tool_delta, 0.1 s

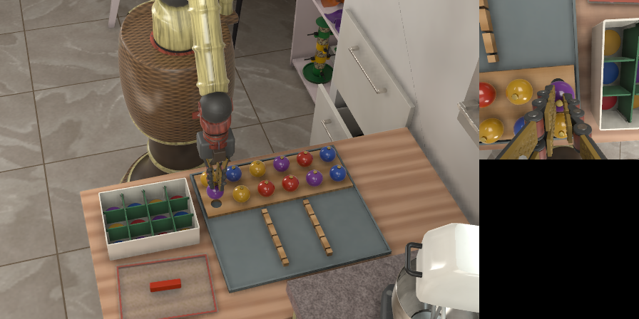R -25 1440 1265, 0 100 0, -97 0 -25, 10. Base. Camera 1557, 2 73 68, 100 -3 0

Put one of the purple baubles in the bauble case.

R496527462500500500499 B500500500
